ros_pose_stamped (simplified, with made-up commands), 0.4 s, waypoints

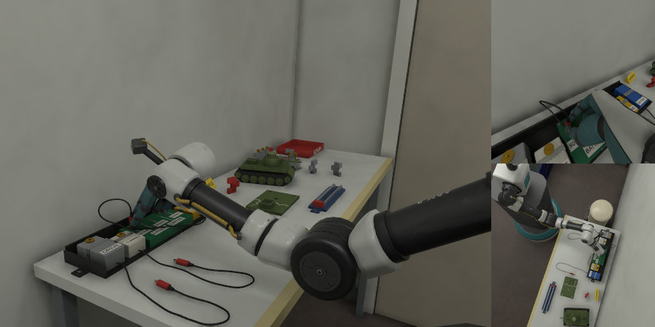R 769 -254 48, 43 35 -83, 64 -77 1, 0, tips 16 38 124, 19 57 125, 6 45 63, -10 43 56, -22 42 51. Base. Camera 190 318 406, 46 -85 -27, -88 -48 3
pose: {position: {x: 0.7693, y: -0.2537, z: 0.0482}, orientation: {x: -0.901, y: -0.325, z: -0.272, w: 0.094}}
gripper: {position: 0.0000}
thumb: {thumb_x: 0.0157, thumb_y: 0.0377, thumb_z: 0.1240}
index: {index_x: 0.0187, index_y: 0.0571, index_z: 0.1252}
middle: {middle_x: 0.0065, middle_y: 0.0451, middle_z: 0.0630}
ring: {ring_x: -0.0103, ring_y: 0.0427, ring_z: 0.0559}
little: {little_x: -0.0220, little_y: 0.0420, little_z: 0.0509}
base: {forward: 0.0000, left: 0.0000, turn_left: 0.000}

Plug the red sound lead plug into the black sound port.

pose: {position: {x: 0.7691, y: -0.2544, z: 0.0452}, orientation: {x: -0.903, y: -0.325, z: -0.265, w: 0.096}}
gripper: {position: 0.0001}
thumb: {thumb_x: 0.0170, thumb_y: 0.0490, thumb_z: 0.1200}
index: {index_x: 0.0192, index_y: 0.0450, index_z: 0.1207}
ring: {ring_x: -0.0105, ring_y: 0.0430, ring_z: 0.0558}
little: {little_x: -0.0216, little_y: 0.0420, little_z: 0.0508}
